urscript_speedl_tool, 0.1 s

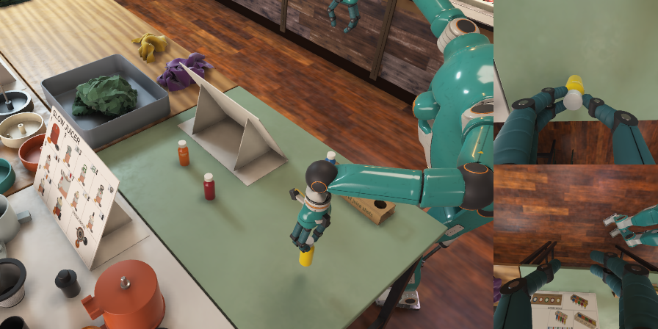R 350 721 1473, 1 100 0, 73 0 -68, 43, tips 0 -31 145, 12 29 146, -12 29 146. L 168 901 649, 0 100 0, 81 0 59, 18, tips 0 16 145, 12 -19 147, -12 -19 146. Base. Camera 1052, 0 70 72, 100 -1 0

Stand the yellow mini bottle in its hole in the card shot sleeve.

speedl(in_tool([0.000, 0.000, 0.000, 0.00, 0.00, 0.00]), a=5) # right
rq_move(166) # right
set_thumb([0.000, 0.000, 0.000]) # right
set_index([0.000, 0.000, 0.000]) # right
set_middle([0.000, 0.000, 0.000]) # right
speedl(in_tool([0.123, 0.158, -0.037, -0.06, -0.03, 0.61]), a=5) # left
rq_move(249) # left
set_thumb([0.000, -0.011, 0.000]) # left
set_index([0.000, 0.000, 0.000]) # left
set_middle([0.000, 0.010, 0.000]) # left
set_base([0.000, 0.000, 0.00])
